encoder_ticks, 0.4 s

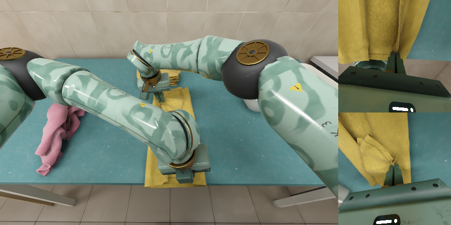R joints 117 -15 -121 46 -102 93 29, 639 34 31, 17 -20 -97, 1 98 -20, 2. L joints 110 9 -100 125 102 -79 139, 342 -58 27, 0 -26 -97, 0 -97 26, 3. Torso joints 170. Base. Head 0 49. Camera 225 0 418, 66 0 -75, 0 -100 0
3374,1876,668,2571,891,3103,2384,2,3302,2155,906,3468,3213,1153,3634,3,170,0,0,2048,2047,2603

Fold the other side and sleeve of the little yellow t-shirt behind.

3384,1888,672,2611,888,3099,2410,0,3303,2153,906,3474,3211,1154,3642,0,170,0,0,2048,2047,2603
